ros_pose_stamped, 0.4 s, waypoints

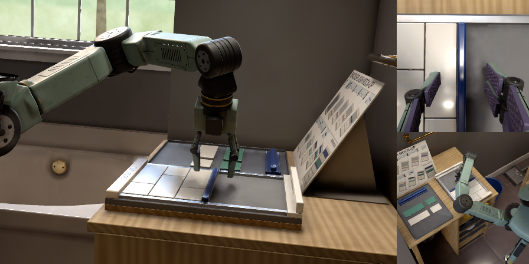R 695 -83 73, 13 32 -94, 94 -35 0, 60. Base. Camera 378 -1171 360, 24 95 -19, 97 -23 7
pose: {position: {x: 0.6946, y: -0.0832, z: 0.0731}, orientation: {x: -0.809, y: -0.561, z: -0.146, w: 0.098}}
gripper: {position: 0.0605}
base: {forward: 0.0000, left: 0.0000, turn_left: 0.000}

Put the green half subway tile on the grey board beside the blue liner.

pose: {position: {x: 0.7672, y: 0.0658, z: 0.0734}, orientation: {x: -0.801, y: -0.560, z: -0.184, w: 0.103}}
